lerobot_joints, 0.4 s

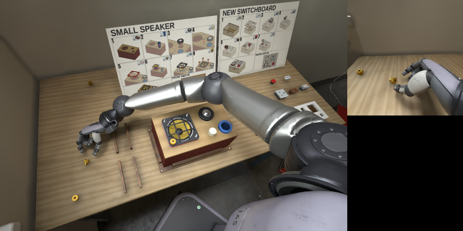R joints 65 32 88 70 -51 -27 -9, 553 34 35, -30 64 -71, 91 42 0, 18, tips 13 18 105, 13 61 105, 5 36 62, -8 34 55. Torso joints 818. Base. Camera 245 67 630, 23 -47 -85, -82 -57 9
{"j1.pos": 65.0, "j2.pos": 32.0, "j3.pos": 88.4, "j4.pos": 69.7, "j5.pos": -50.8, "j6.pos": -27.4, "j7.pos": -8.6, "grip.pos": 23, "thumb_x.pos": 12.7, "thumb_y.pos": 17.8, "thumb_z.pos": 104.6, "index_x.pos": 12.5, "index_y.pos": 61.0, "index_z.pos": 105.3, "middle_x.pos": 5.1, "middle_y.pos": 36.3, "middle_z.pos": 61.8, "ring_x.pos": -8.2, "ring_y.pos": 34.1, "ring_z.pos": 55.3, "t1.pos": 817.8, "forward.pos": 0.0, "left.pos": 0.0, "turn_left.pos": 0.0}

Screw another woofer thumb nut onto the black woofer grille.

{"j1.pos": 74.5, "j2.pos": 30.8, "j3.pos": 72.3, "j4.pos": 70.2, "j5.pos": -26.6, "j6.pos": -22.3, "j7.pos": -22.5, "grip.pos": 23, "thumb_x.pos": 12.5, "thumb_y.pos": 17.7, "thumb_z.pos": 104.6, "index_x.pos": 12.4, "index_y.pos": 60.2, "index_z.pos": 105.3, "middle_x.pos": 5.1, "middle_y.pos": 36.6, "middle_z.pos": 61.6, "ring_x.pos": -8.2, "ring_y.pos": 34.0, "ring_z.pos": 54.9, "t1.pos": 816.6, "forward.pos": -0.2, "left.pos": 0.1, "turn_left.pos": 0.0}
